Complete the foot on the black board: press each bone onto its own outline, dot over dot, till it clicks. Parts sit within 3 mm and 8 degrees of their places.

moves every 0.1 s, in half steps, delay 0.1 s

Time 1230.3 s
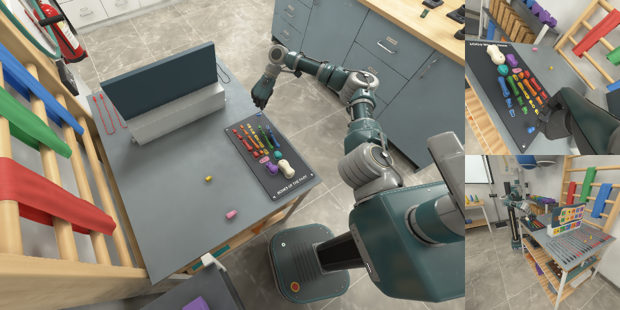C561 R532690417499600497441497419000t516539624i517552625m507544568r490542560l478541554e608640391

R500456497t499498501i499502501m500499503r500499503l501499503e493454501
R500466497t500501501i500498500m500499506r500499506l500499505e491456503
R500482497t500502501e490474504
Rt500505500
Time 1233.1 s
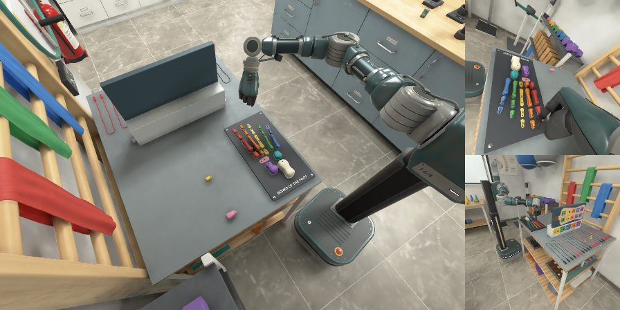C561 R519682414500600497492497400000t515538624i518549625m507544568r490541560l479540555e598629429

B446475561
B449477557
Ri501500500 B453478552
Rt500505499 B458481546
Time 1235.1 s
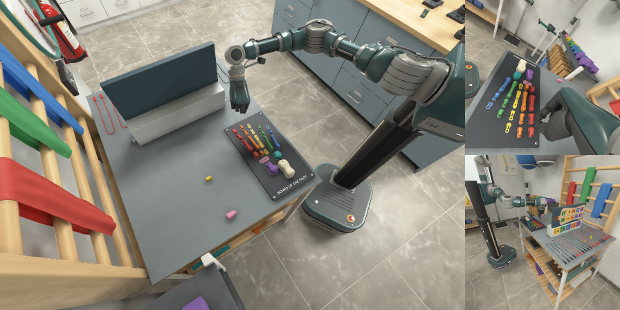C561 R509683403501600497516497401000t515536624i518551626m507544569r490541561l479540555e580629449

R450520412500540500500i497527500l500500503
R445522402500546500500t501490499i499512497r500500502
R441526398501548501500r500500502
R438530398501548501500t500500501i500499499l500499501
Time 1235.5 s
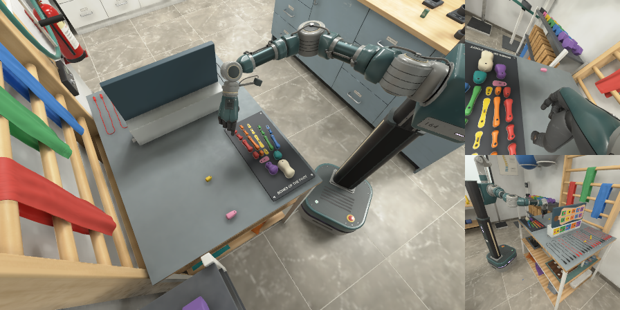C561 R498688384501600498485498401031t515515624i516579626m507544574r490541565l478540559e573628444

R440532399501550501500t500501501i500499500r500499501
R441534401501550501500
R443538402500548503500
R445542408500546503500t500501500i499499500
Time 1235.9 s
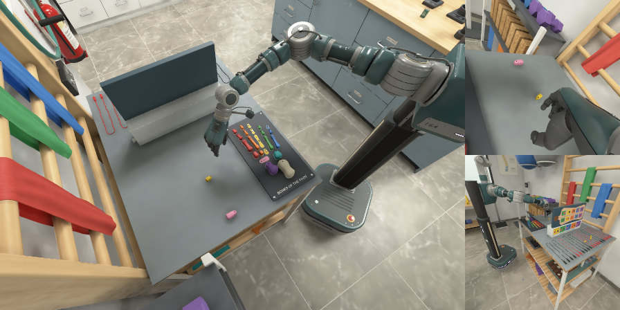C561 R483697360500600500448500415030t515516625i516578626m507544574r490540566l478539559e557620426

R455544421501542501500
R465542436501536501500t500501500i500499500
R478534455499526501500
R486524472499518501500
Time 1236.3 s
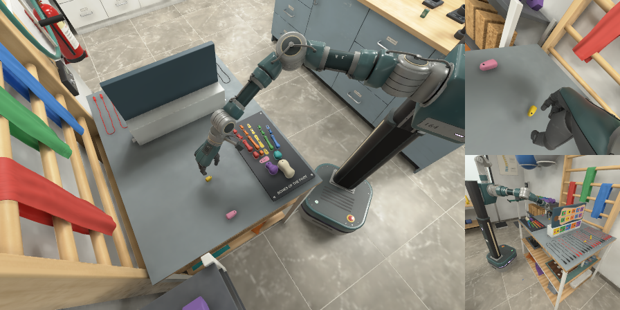C561 R475705347501600500429501430028t515517625i515577626m507544574r490540566l478539559e549617411

R496512487
hold
hold
hold
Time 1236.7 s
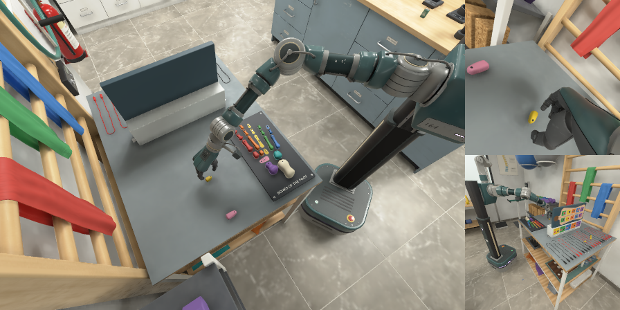C561 R473708344500600500425500434028t515517625i515577626m507544574r490540566l478539559e547617405

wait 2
R507496501
R510494501
R510494501500502500500
hold
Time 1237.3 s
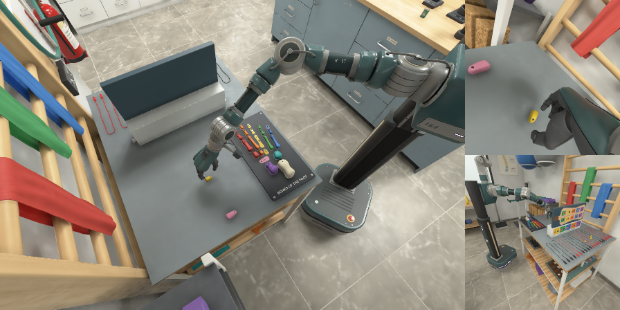C561 R474708345500600500425500434028t515517625i515577626m507544574r490540566l478539559e547617405

hold
hold
R500510489501498501500
R499522479501496501500
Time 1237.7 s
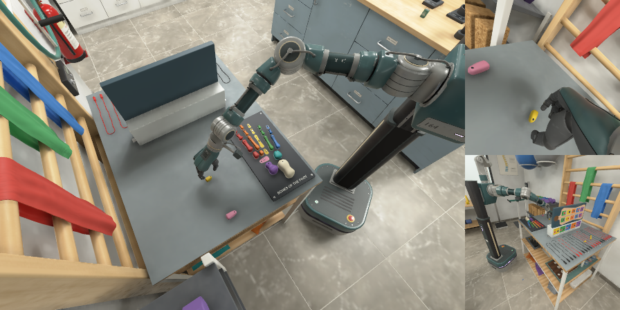C561 R473709344500600500425500434028t515517625i515577626m507544574r490540566l478539559e547617404

R500526483
R503524494500498500500e499524484
R504514501e501520496
R507508504t500503500i500496500e500514497
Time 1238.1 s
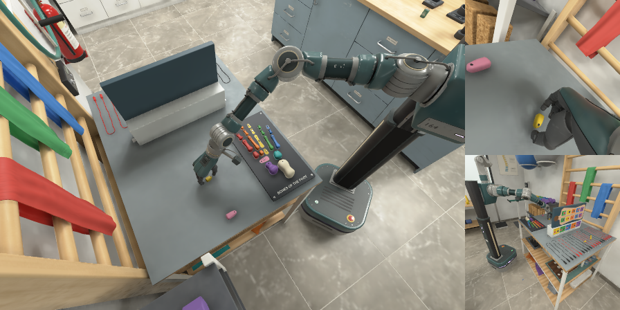C561 R473714341500600500426500433028t515517625i515577626m507544574r490540566l478539559e546620400

R506500500t500505500i500494500e500508497
R506500500t500505500i500493500
Rt500505500i500493500
Rt500505500i500492500
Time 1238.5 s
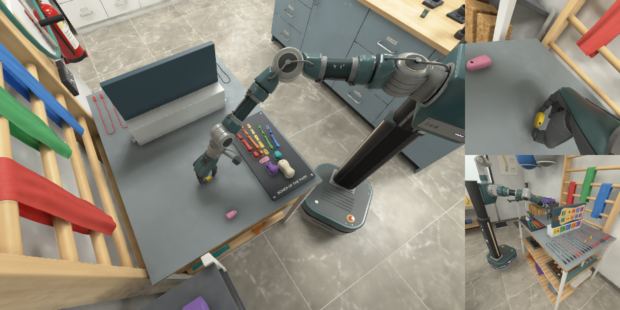C561 R473715342500600500426500433021t515522625i515571626m507544574r490540566l478539559e546621400

Rt500505500i500492499
Rt500505500i500491499
Rt500501500i500495499
Rt500505498i501493498m500500499r500500499
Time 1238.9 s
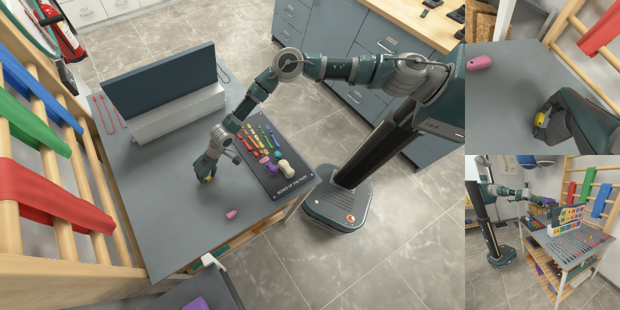C561 R473715341500600500426500433015t515525625i515567626m507544574r490540566l478539559e546621400

Rt501510497i502489497m500500497r500500497l501500497
hold
R507498501t500509499m500500497r500500497
R507482501500498500500t500508499i501491498m500500497r500500497l501501497
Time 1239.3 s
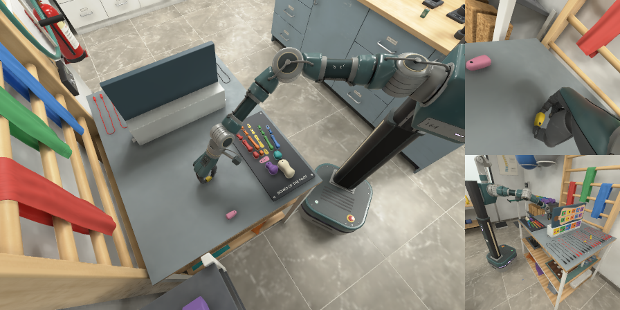C561 R473715342500600500426500433014t515525624i515566626m507544572r490540563l479539557e546621400

R510460501500494500500t500507499m500500497r500500497
R525440509500480500500t501508498i501492498m500500497r500500497
R545434520500464500500m500500497l500500498
R573444534500450500500m500500497r500501498l500501498
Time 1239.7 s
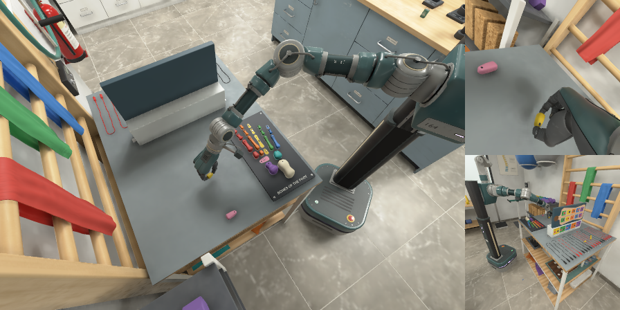C561 R477705344500600500436500423015t515525624i515565626m507544567r490540560l479540554e549618410

R599460546500440500500m500500497
R611476553501438499500i501493498l500501499
R616490554500436497500r499502499
R616498554500436497500e545506563
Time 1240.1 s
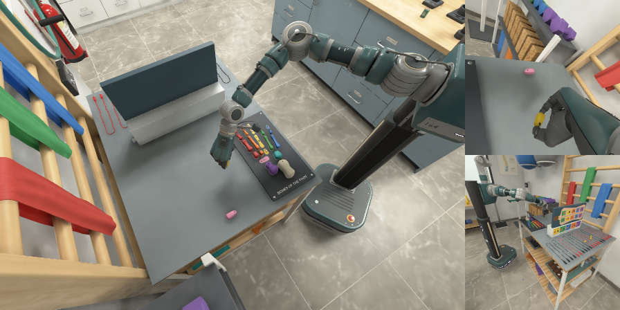C561 R495699353500600501470501404015t515525624i515565626m507544565r491541558l479541552e556617424

R616504554500436497500
R614508553500438497500
R610510552500440497500
R596512546501446496500e532508530
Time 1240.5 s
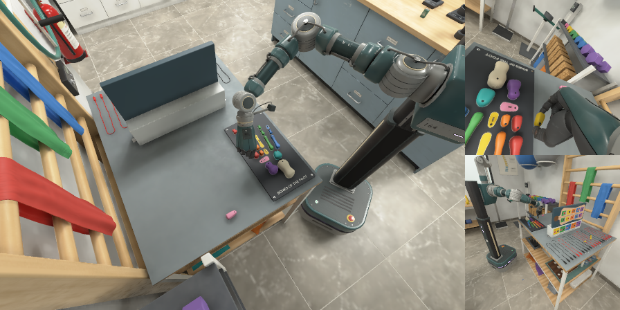C561 R519700365500600500516500401015t515525624i515566625m507544564r490542558l479541552e565618437

R580514539501454496500
R561516527500466497500
R544514521501476499500
R524506510501486499500
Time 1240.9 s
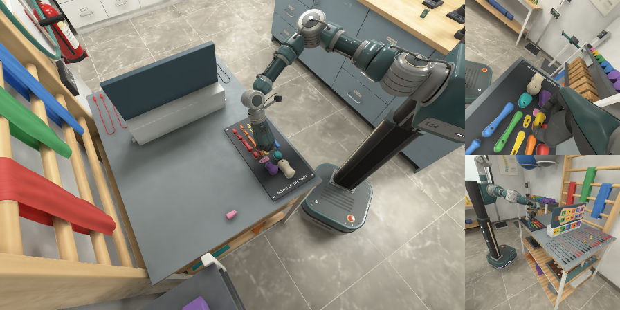C561 R534703373501600501545500411015t515525624i515566625m507544564r490542558l479541552e571618443

hold
hold
hold
hold
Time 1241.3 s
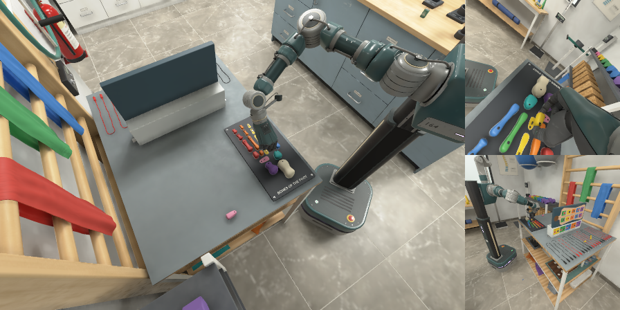C561 R536703374501600501549500413015t515525624i515566625m507544564r490542558l479541552e572618444

hold
R501500499
R499500499
R499500499
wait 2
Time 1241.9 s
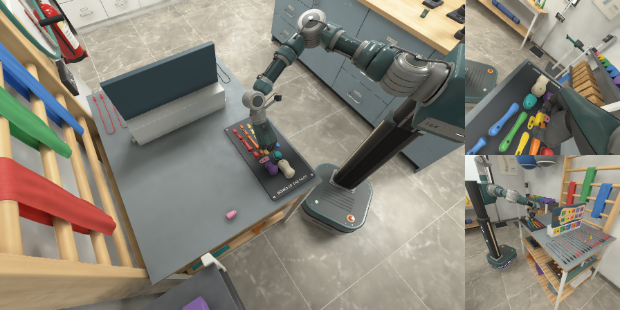C561 R535704374502600501549500413015t515525624i515566625m507544564r490542558l479541552e571618443

R503510497497502500500
R503522497496504499500
R503528497
R503528500
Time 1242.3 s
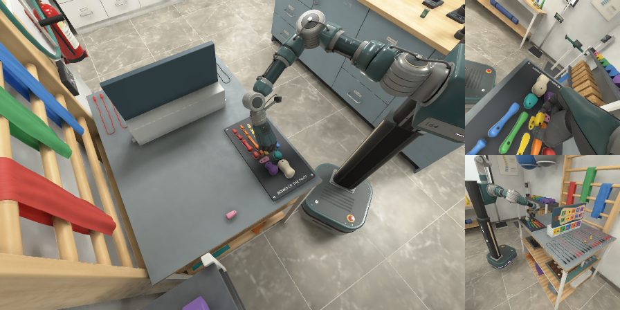C561 R536706373502600500548499412015t515525624i515566625m507544564r490542558l479541552e571619443

R501520499
R500512497
R500508497
R503506500
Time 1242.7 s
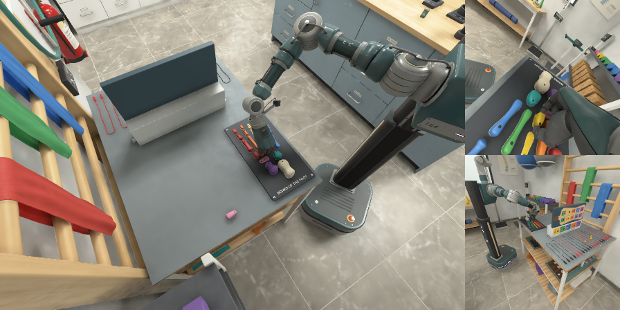C561 R535711373502600499547498412015t515525624i515565625m507544564r490542558l479541552e569620441

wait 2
Rt500504499i500496499
Rt500499500i500499500
Ri500501500
Rt500498500i500502500
Rt500498500i500502500
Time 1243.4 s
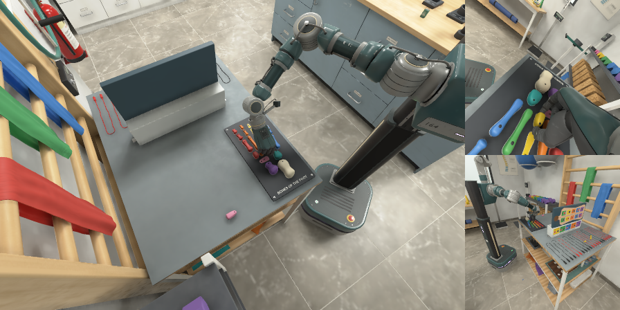C561 R536711373502600499547498412016t515524624i515566626m507544564r490542558l479541552e569620441

Rt500497500i500503500
R501500499t500497500
Rt500496500
R501496499
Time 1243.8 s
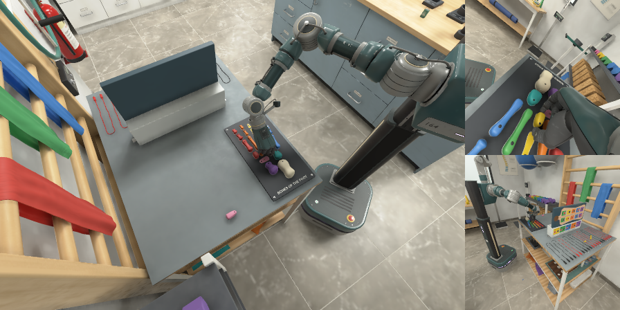C561 R535712373502600499547498412020t515522624i515570626m507544564r490542558l479541552e569620441

R503486500
R503476500t500500501i500501500m500499503r500500502l500499502
R503470500t500502500m500499506r500498503l501498503
R503476503t500506500i500494500m499500509r500498508l500498507
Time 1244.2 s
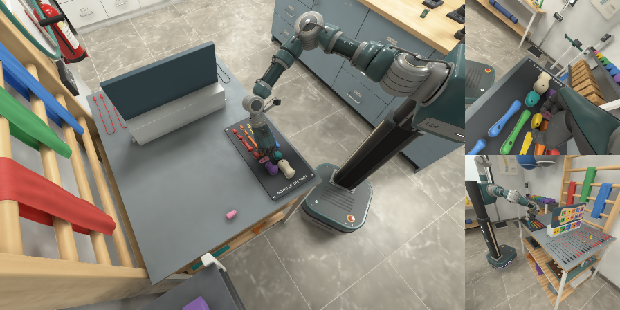C561 R535708373502600499547498412022t515519625i515570626m507544566r490542559l478541553e570619442

R500486508501500504500t500506500i500494500
R499494510t500505500i500494500l500500504
R500498506500500503500t500504500i501494500
Rt500504500i501494500
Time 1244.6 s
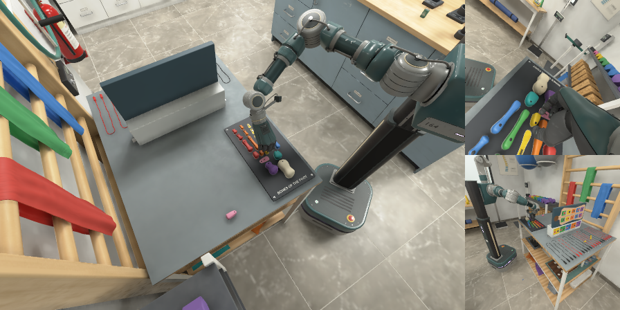C561 R535706375500600500547500412013t515526624i515565626m506544574r490540566l478539560e572618444

Rt500504500i501494500
Rt499505500i500494500
Rt499505500i500494500
Rt500505500i501494500
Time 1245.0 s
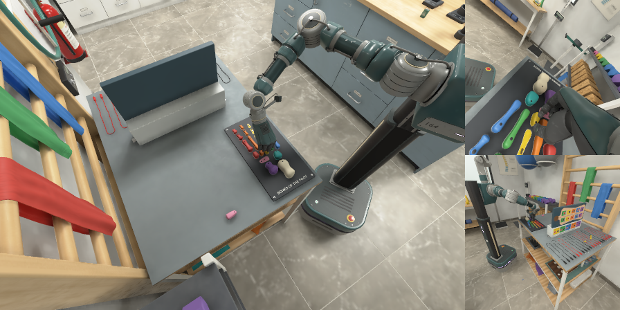C561 R535706375500600500547500412005t515531624i516557626m506544574r490540566l478539560e572619444

Rt500505500i501494499
Rt500505500
Rt500505500
R501500499t500505500
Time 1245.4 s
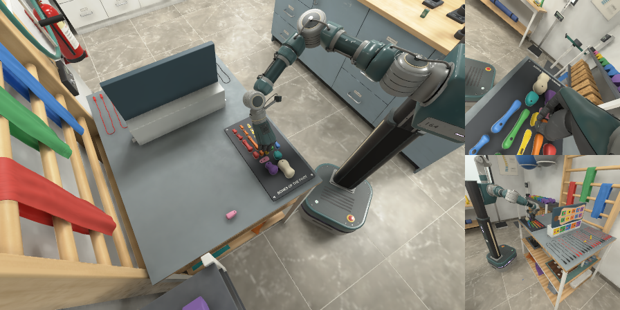C561 R535706375500600500547500412000t515537625i517551625m506544574r490540566l478539560e572619444

Rt500506500
R501502499t500504499i500497500
R501506499t501505498i501495499m500500498r500500498l501500498
R501510499t501505498i501494498m500500497r500500497l501500497
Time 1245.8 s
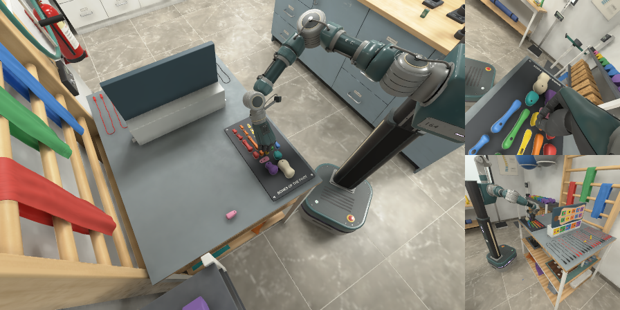C561 R535706374500600500547500412000t515540625i517551626m506544574r490540566l479539559e572619443

R503516500m500500497
R501522501501500501500m500500497r500500497l500500498
R499526504m500500497r500501498l500501498
R497528506i500498499r500501498
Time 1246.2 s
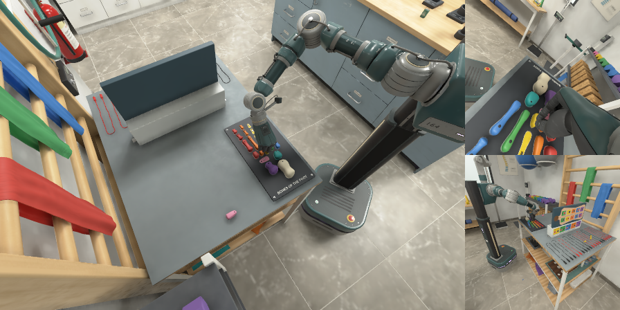C561 R535707374500600499547499412000t515538625i517548625m506544569r490540562l479539556e571619443

R499528507
Rt500506498
hold
Rt501506498i501500500
R497516508t501506498
R499496507504502501500
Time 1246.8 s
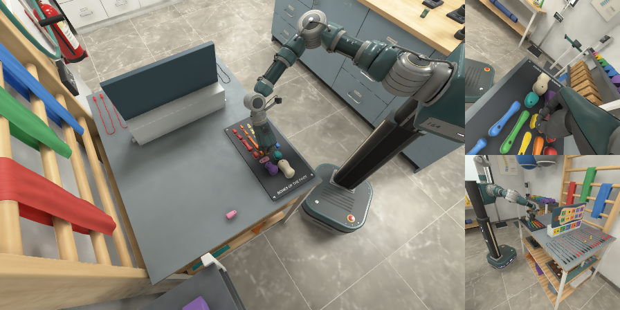C561 R535707373500600498547498412000t514538625i517548624m506544568r490541561l479540555e570619442

R493478490503514500500t500501499i499502501
R480460457500532500500t500487501i498515503m500500502r500500502l500500502
R467456426500548503500t500473501i498530502m500499505r500499504
R453470404501560501500t500470500i498532499m500500505r500499505
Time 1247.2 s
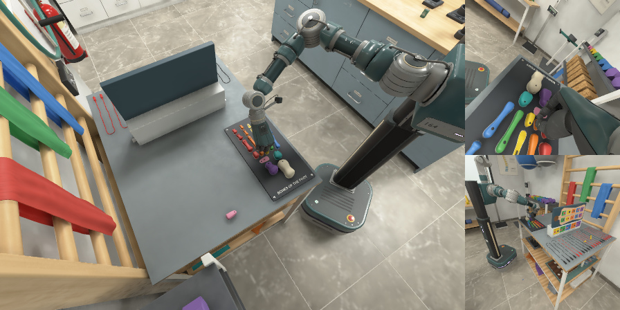C561 R532703371500600500537500407000t515537624i517555626m506544569r490541561l479540556e571618443

R443484394500566500500t500480499m500500503r500499503l500500502
R440492394500566500500m500500502
R444498398499562501500
R451502405499556501500i500500499
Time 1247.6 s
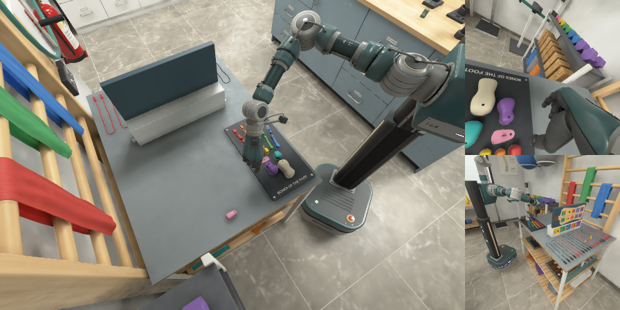C561 R521699349500600501491501400041t515509624i515586626m506544574r490540566l478540558e562615434

R457504413499552501500i500499500l501499501
R457506413499552501500t500501500
R454512413499554501500
R454518413500554503500i500499500
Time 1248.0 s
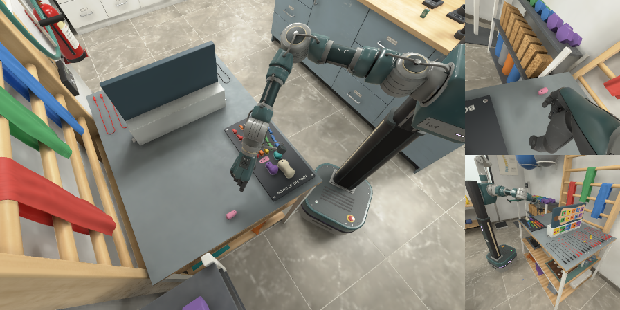C561 R510700330501600500453500412042t515508624i515586625m506543575r490540566l479539559e553617419

R455522421500552503500
R459526428500548503500
R469524446501538501500
R479518465501528501500
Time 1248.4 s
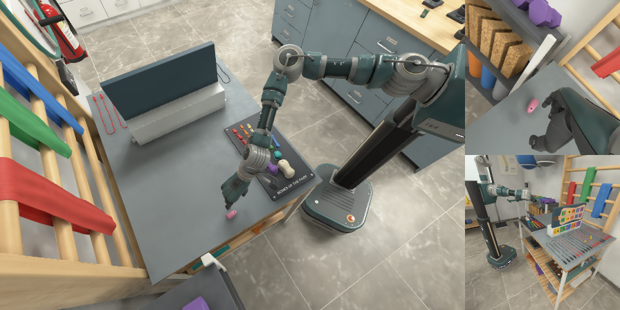C561 R501705312500600499424500435040t515508624i515585625m506543575r490540566l479539559e546623400

R489508486
R499502499
hold
hold
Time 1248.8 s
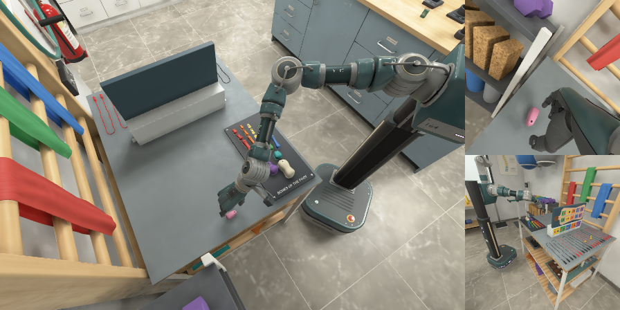C561 R498707307500600500416500445040t515508624i515585625m506543575r490540566l479539559e545625393

hold
R503500497
R499512487
R494524477
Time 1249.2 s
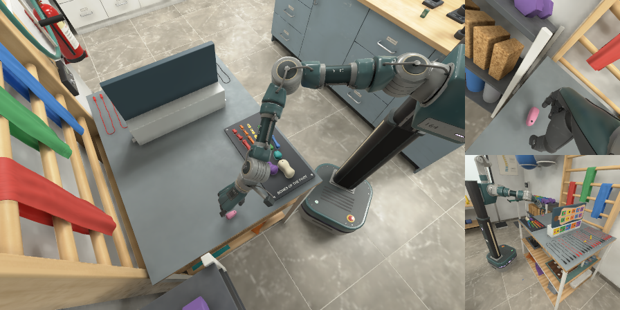C561 R498708306500600500416500445040t515508624i515585625m506543575r490540566l479539559e545625393

R497530483e496510465
R500526494
R501516501
R504510504500500500500t500503500i500497500
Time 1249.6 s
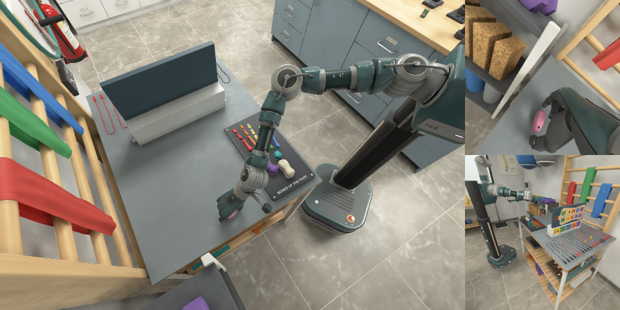C561 R497714303500600500417500445040t515508624i515585625m506543575r490540566l479539559e544627387

R504504501t500505500i500495500
R503502500t500505500i500495500
Rt500504500i500495500
Rt500504500i500495500
Rt500504500i500495500
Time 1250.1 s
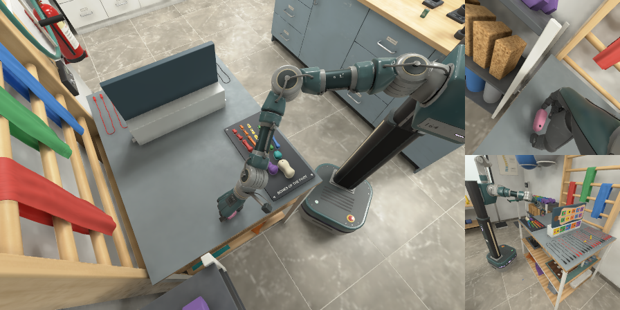C561 R497715303500600500417500445033t515513624i515579625m506543575r490540566l479539559e544628386

Rt500504500i500495500
Rt500504500i500495500
Rt500504500i500495500
Rt500504500i500494500
Rt500505500
R503500503t501501500i501498500
R503484503500498500500t501505500i501494499m500500499r500501499l500500499
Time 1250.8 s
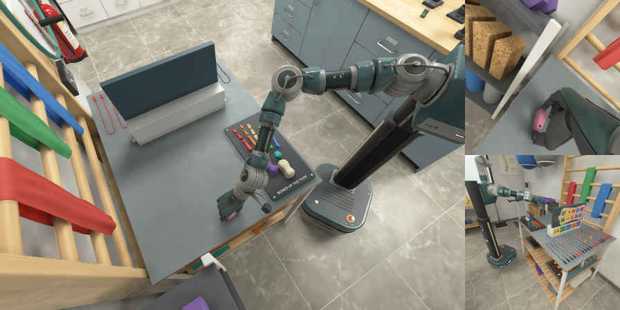C561 R497715303500600500417500445027t514517624i514575626m506543574r490540566l479539559e544628386

R504468504500494500500t501509499i501489498m500500497r500500497l500500497
R507456504500478500500i501490498
R510456510500460500500t500510498i501490498m500500497r500500497l501500497
R514460520500448500500m500500497r500500497l501501498
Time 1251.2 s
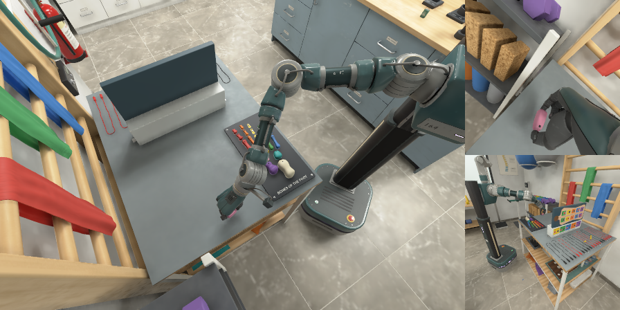C561 R497708304500600500424500436026t515517625i515573625m506543572r490540563l479539557e544626390

R521466530500442500500m500500497r500500497l501501498
R525472537500440500500i501491499m500500497r500500497l500500498
R527478538500442500500
R529484541500440500500m500500497r500501497l500500498
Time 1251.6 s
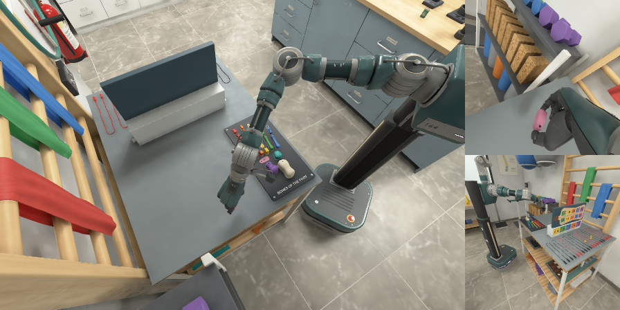C561 R501702311500600500457500410026t515517624i515574625m506543568r490540560l479540554e546622399

R532486544500436500500
R532490547500434500500t501509499m500500497l500501498
R532492547500432500500
R535494547500432500500m500501498r499501499l500501499
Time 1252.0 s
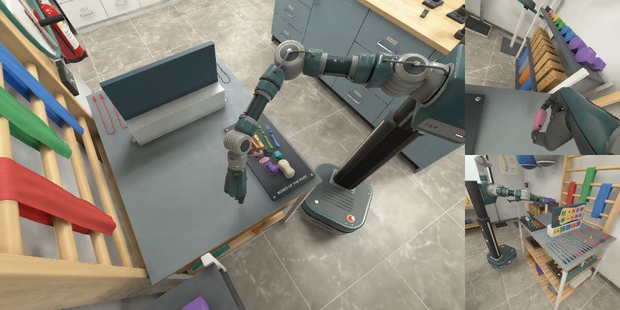C561 R508699321500600500508500400026t515517624i515574626m506543564r490541557l479541552e548622407

R534496548501432499500
R534500548501434499500
R534500548501434499500m500501499r500502499l500501499
R534500548501432499500e497498489
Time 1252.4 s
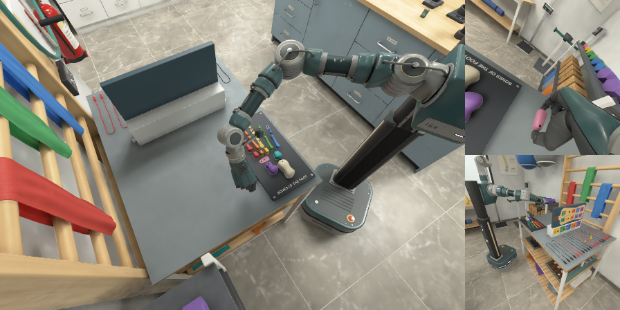C561 R513699330500600500549500413027t515517624i515574626m506544563r490541557l478541551e548622408

R534502548501432499500
R532500547503434500500
R534502548503434500500
R534502548501432501500
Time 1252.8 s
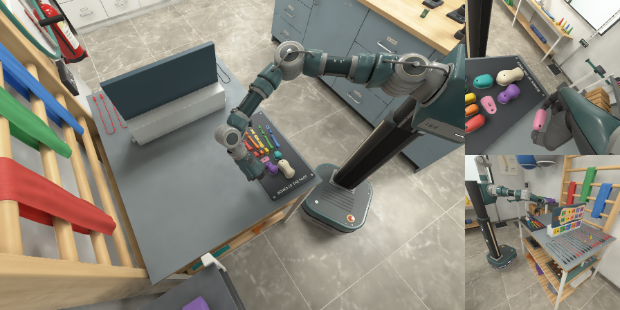C561 R520699341500600501585500447027t515517624i515574626m506545563r490543556l478542550e547622406

R534504548501432501500
R534504548503434500500
R534504548503434500500
R532506547503434500500
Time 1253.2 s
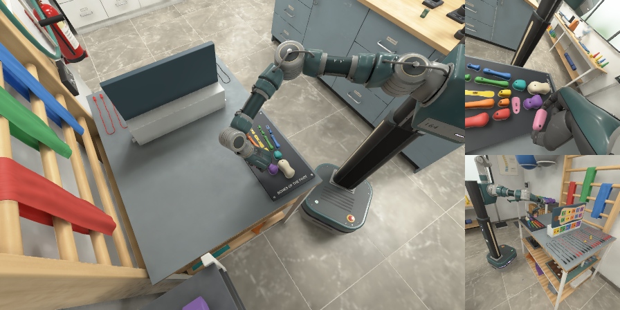C561 R526700351500600501600500495027t515517624i515574626m506545563r490543556l478542550e548622407

R531506548503436500500
R529506544503442500500
R525506537500450500500
R518506524500464500500
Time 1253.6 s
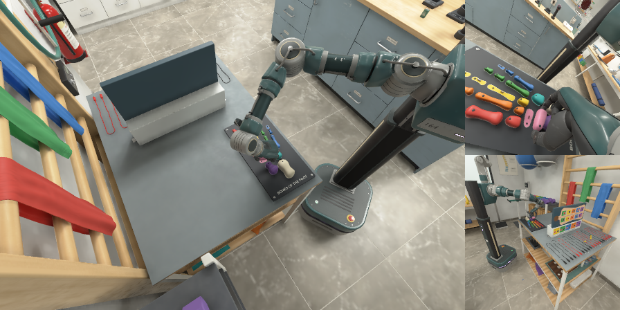C561 R532702361499600502592500539027t515517624i515574626m506545563r490543556l478542550e549621409

R510502513
hold
hold
hold
R500512500
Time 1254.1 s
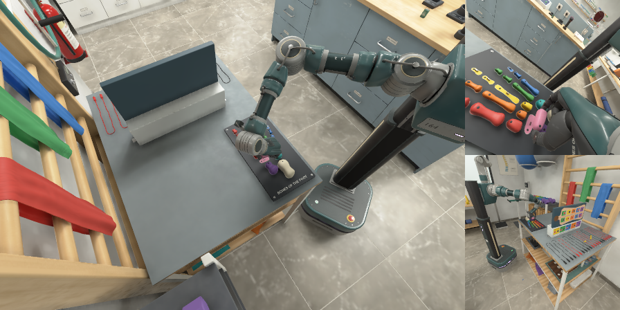C561 R533702363499600502587500550027t515517624i515574626m506545563r490543556l478542550e549621411

R499526501501500499500
R501532501
R503528500
R504520499
